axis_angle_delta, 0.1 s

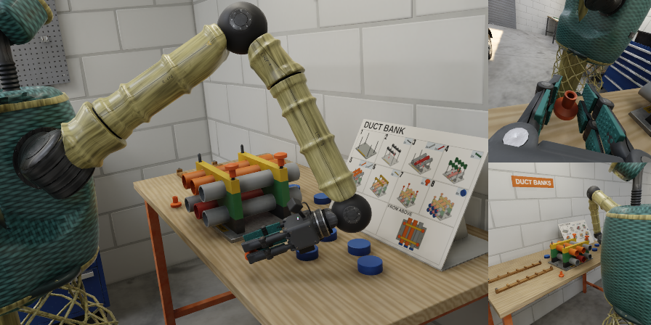R 372 -526 71, -71 64 -28, 67 74 0, 36. Base. Camera -203 -1313 526, 57 78 -25, 79 -61 -10

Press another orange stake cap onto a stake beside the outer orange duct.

position: -0.6 2.0 5.2; rotation: 0.22 0.91 0.35 0.2; gripper: 2.7
base: 0.0 0.0 0.0
